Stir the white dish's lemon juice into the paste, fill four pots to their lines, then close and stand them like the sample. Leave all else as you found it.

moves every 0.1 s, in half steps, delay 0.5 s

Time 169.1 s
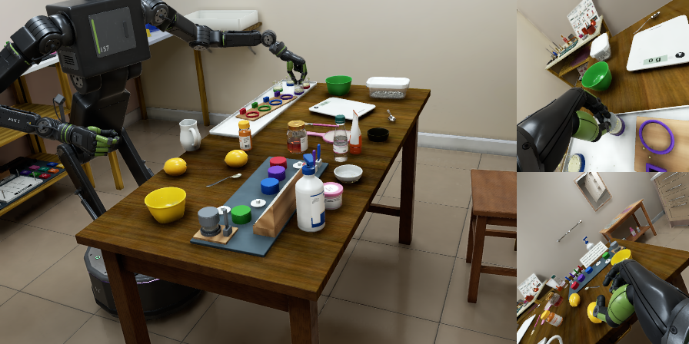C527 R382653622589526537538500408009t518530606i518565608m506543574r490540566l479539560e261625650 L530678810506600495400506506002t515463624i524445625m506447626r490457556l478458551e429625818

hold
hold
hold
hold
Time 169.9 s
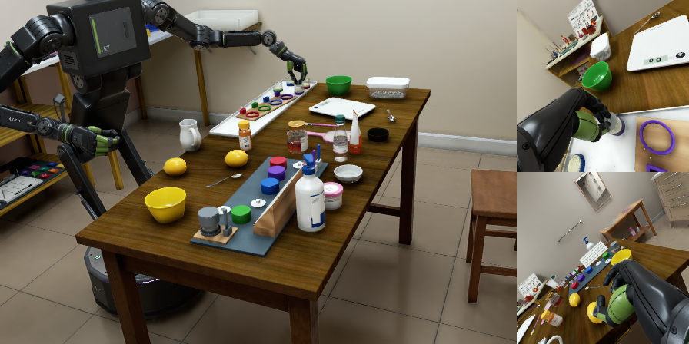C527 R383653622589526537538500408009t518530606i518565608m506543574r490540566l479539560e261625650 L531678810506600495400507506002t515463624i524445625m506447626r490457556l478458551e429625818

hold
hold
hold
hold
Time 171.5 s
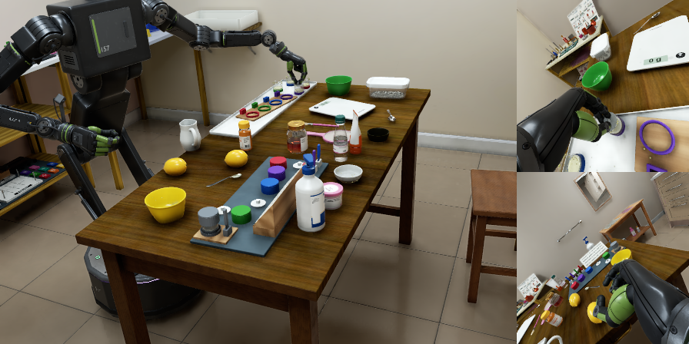C527 R383653622589526537538500408009t518530606i518565608m506543574r490540566l479539560e261625650 L531678810506600495400507506002t515463624i524445625m506447626r490457556l478458551e429625818

hold
L500498500t501491497i498507498
L500496500t500496499i499503499m500501499
Lt500501500i500499500m500499500
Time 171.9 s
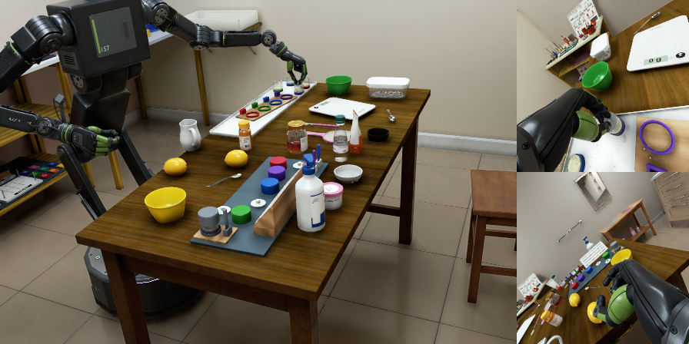C527 R383653622589526537538500408009t518530606i518565608m506543574r490540566l479539560e261625650 L531678810506600495400507506002t515463624i524445625m506447626r490457556l478458551e429625818

L501496498t500503500i500497500m500497500
Lt500505500i500495500m500495500
L499496497t500508500i500493500m500489500r500501502l500501501
Lt500504500m500491500r500502506l501502505
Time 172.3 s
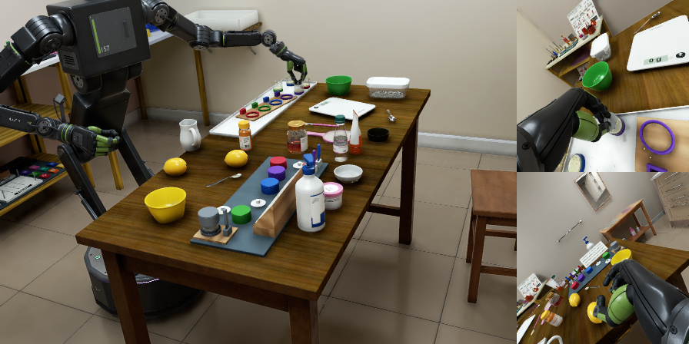C527 R383653622589526537538500408009t518530606i518565608m506543574r490540566l479539560e261625650 L531678810506600495400507506003t515463624i524444625m506447626r490457556l478458551e428625818

Li500497500m500495500r500501504l500501504
Lr500501507l500501503
Ri500500501m500500501 Lm500501500l500500502
Rt500496506i499506508m499500507 Lr500501504
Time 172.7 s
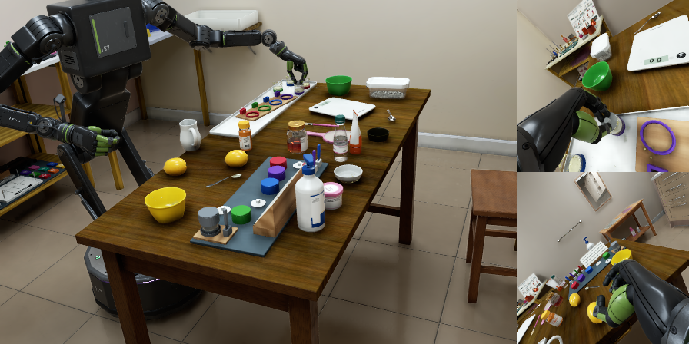C527 R383653622589526537538500408009t518530606i518565608m506543574r490540566l479539560e261625650 L531678810506600494400506506011t515467624i524440625m506442625r490457556l478458551e429625818

Rt500483515i499519516m498508527 Lr500500502l501500502
Rt499470517i501533515m499533545
Rt499466510i506531507m500555541 Ll500500502
Rt499475502i506516501m501547523
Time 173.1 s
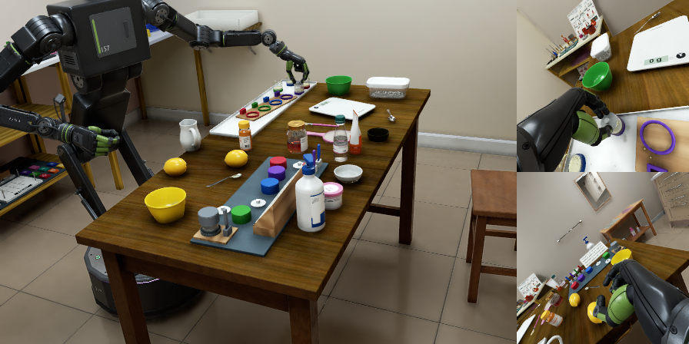C527 R383653622589526537538500408009t518530606i518565608m506543574r490540566l479539560e261625650 L531677810506600494400506506020t515470624i524436625m506435626r490460563l478460556e428625818

Rt498488498i505508499m502529504 Ll500500501
Rm501514499
hold
Ll501501501
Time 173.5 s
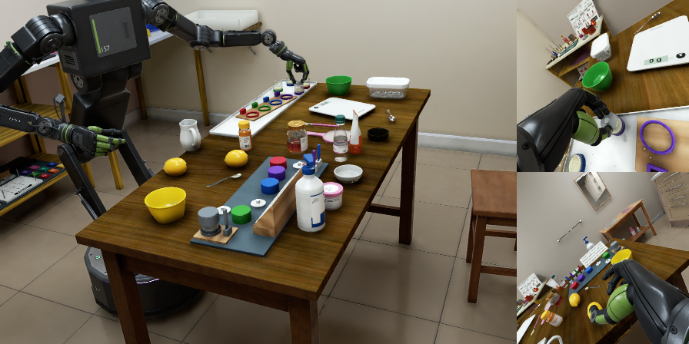C527 R383653622589526537538500408056t517506624i517593626m504562614r490540566l479539560e261625650 L531678810506600494400506506019t515470624i524436625m506436625r490460566l479460558e428625818

hold
hold
hold
hold
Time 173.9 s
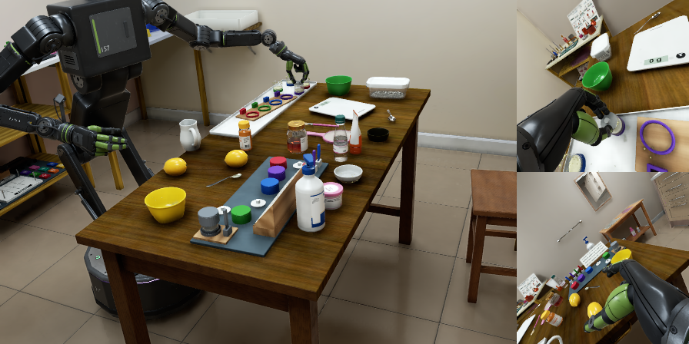C527 R383653622589526537538500408096t515489623i523605625m506602626r490540566l479539560e261625650 L531678810506600494400506506019t515470624i524436625m506436625r490460566l478460559e428625818

hold
hold
hold
hold
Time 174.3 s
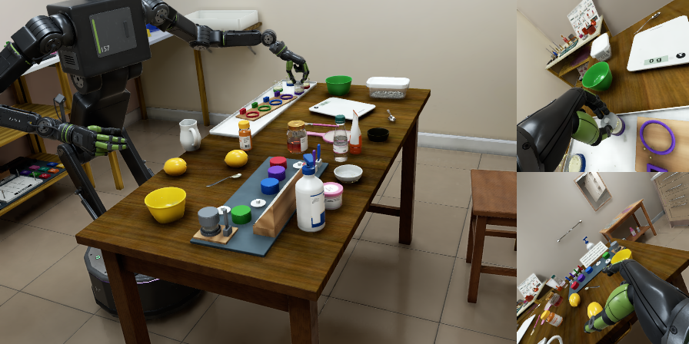C527 R383653622589526537538500408096t515488623i523604625m506606625r490540566l479539560e261625650 L531678810506600494400506506019t515470624i524436625m506436626r490460566l479461560e428625818

hold
hold
hold
hold
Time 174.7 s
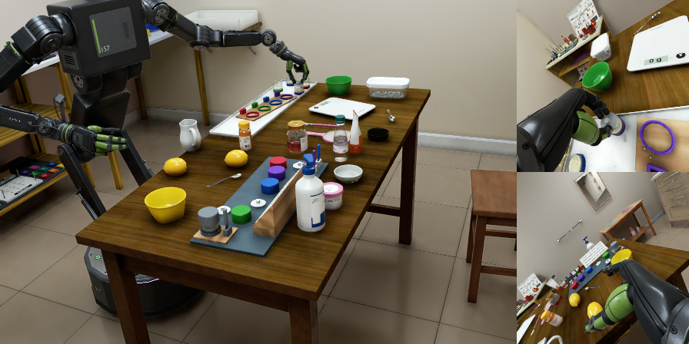C527 R383653622589526537538500408096t515488623i523604625m506606625r490540566l479539560e261625650 L531678810506600494400506506019t515470624i524436625m506436625r490460566l479461560e428625818

R512498516498496503500t500507501i500496500m500495500 L499486497
R526498536495490509500i500495500 L497474494499500502500
R543496557492482514500i500497500m500495500 L488466481497502501500
R557496573489474519500m500496500 L476464465496502500500
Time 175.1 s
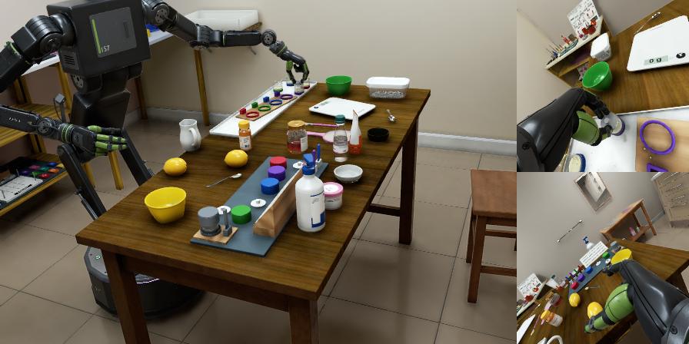C527 R383653622589526537538500408096t515488623i523604625m506606625r490540566l479539560e261625650 L531678810506600494400506506019t515470624i524436625m506436625r490460566l479461560e428625818

R565494584483468525500i501503498 L461468443493502500500
R565494584478464529500i501504498e575506419 L453472426489502503500
R561494582475458532500i501506498e590524432 L442478416489502503500
R561494582469454533500i500504498e609542448 L438480408486502504500
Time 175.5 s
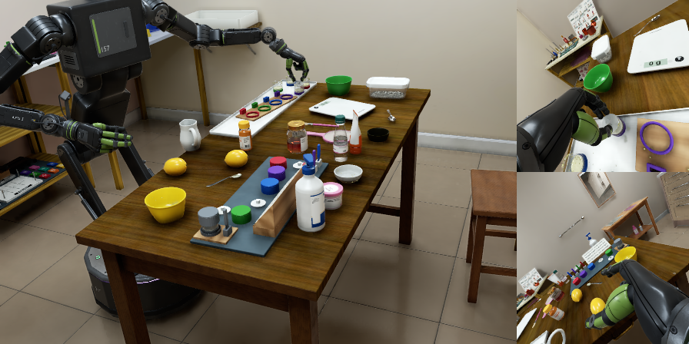C527 R386653627586531540543499410090t515495624i523597627m506602625r490540566l479539560e262625648 L530674809506600494400506506019t515470624i524436625m506436625r490460566l479461560e428625819

R560492581463448532500i500502499e630544455 L433482404482504503500
R559488582458444529500i500504498 L431482400477506503500
R554492575455444525500i500503499 L431484400475506504500
R551492571451446520500i501505498 L430482397472506505500
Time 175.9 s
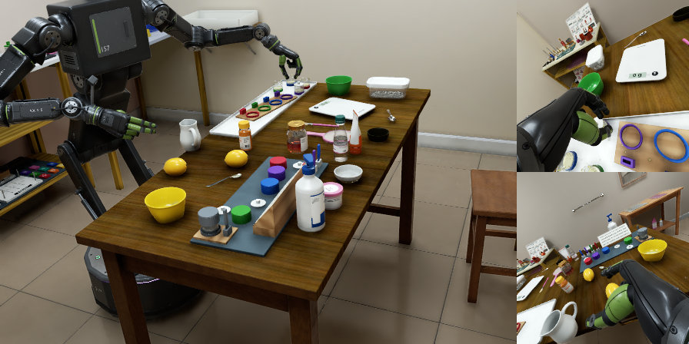C527 R398652643571549552560498420087t515495624i523595627m506599625r490540566l479539560e274626633 L523668799505599489400506507019t515470624i524436625m506436625r490460566l479461560e422626821

R547494567450446515500i500503498 L430482397468508507500
R542494564448446509500i501505498 L429484399465508508500
R538498559449448505500i500503498 L429484399463508508500
R533502554452452502500i501505498 L427482398461510507500
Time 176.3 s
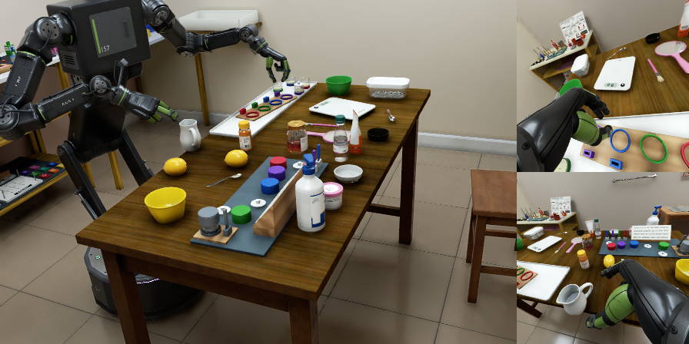C527 R409652661536576554585497447086t515495624i523594628m506598625r490540566l479539560e300635623 L509665778503597477401506509019t515470624i524436625m506436625r490460566l479461560e413632820

R525512545461462503500i500503498 L429482399458510508500
R516522532471472502500i500505498 L429484399455510511500
R508526518484484500500i500503498 L429486399451510513500
R501524505i501505498 L429486399450512515500
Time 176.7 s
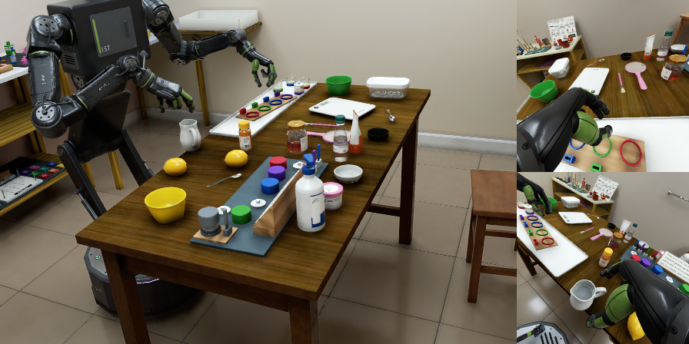C527 R420652677506596527600496492086t515495624i523594628m506598625r490540566l479539560e333634620 L492661753497588453401504513019t515470624i524436625m506436625r490460566l479461560e406639816

R497518501500498500500i501504498 L433488404450512515500
R498508499i501505498 L438490408453510514500
Ri500504498 L450492427459508511500
Ri500505498 L464494447470506508500e483510478
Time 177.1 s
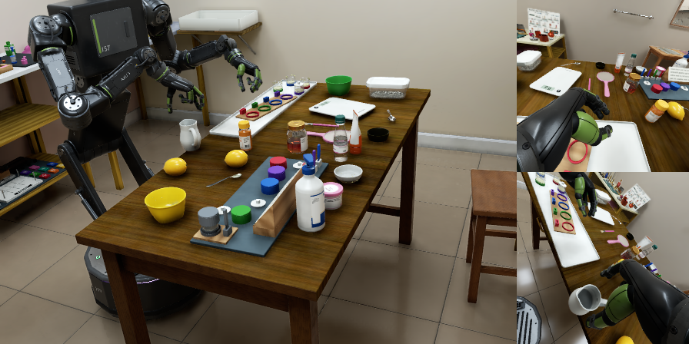C527 R425656684500600501598500518086t515495624i523594628m506598625r490540566l479539560e352630624 L477657730487568428402502519019t515470624i524436625m506436625r490460566l479461560e397646808

Ri500504498 L479496469483504506500e497500501
Ri500505498 L489498487e506494513
Ri500504498 L495498497e506494513
Ri501505498
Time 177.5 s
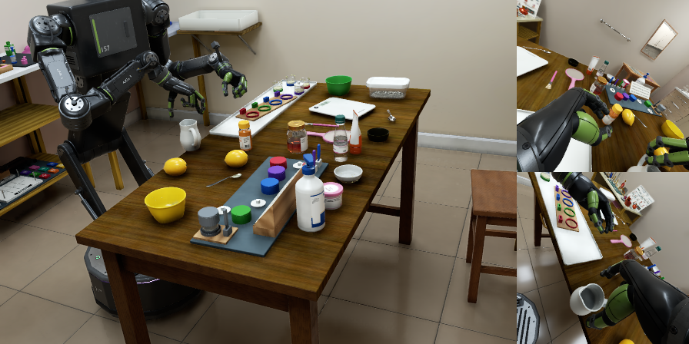C527 R425660685500600500598501520086t515495624i524594628m506598625r490540566l479539560e352632625 L464654712476541412404500526019t515470624i524436625m506436625r490460566l479461560e388652798

Ri501504498
Ri501505498
Ri500504498
Ri500505498
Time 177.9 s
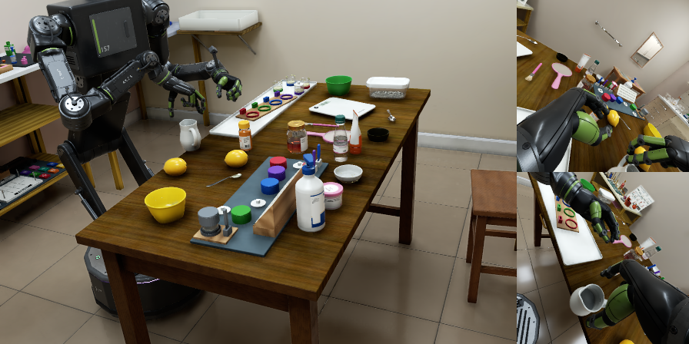C527 R425659685500600500598500520086t515495624i523594628m506598625r490540566l479539560e352632625 L459653703471526408404500530019t515470624i524436625m506436625r490460566l479461560e386653796

R498500499i500503498
R498500496i500505498 L497498501
Ri500504498
R497498498i501505498
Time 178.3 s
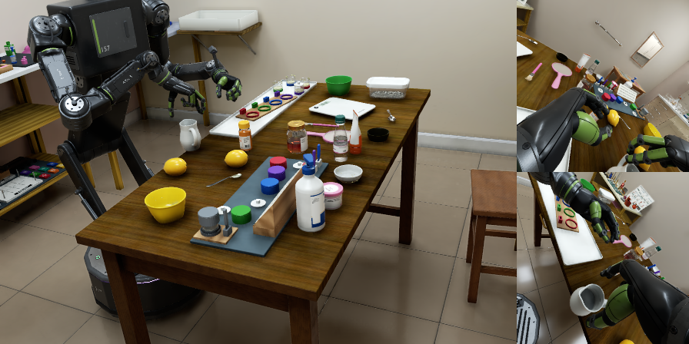C527 R425659685500600500598500520086t515495624i524594628m506598625r490540566l479539560e352632625 L458653703471526408404500530019t515470624i524436625m506436625r490460566l479461560e386653797

Ri501503498
Ri501505498
Ri500504498
Ri500505498
